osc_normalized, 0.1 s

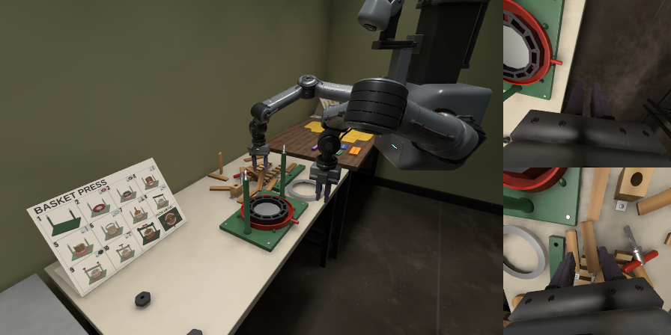R 566 -235 105, -6 12 -99, 98 -19 -8, 46. L 330 129 173, 0 0 -100, -92 40 0, 18. Base. Camera 516 904 664, 7 -90 -44, -100 -7 -2

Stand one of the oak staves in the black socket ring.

[0.001, -0.008, -0.006, 0.000, 0.000, 0.000, 0.01, 0.000, 0.000, 0.000, 0.000, 0.000, 0.000, 0.62, 0.000, 0.000, 0.000]
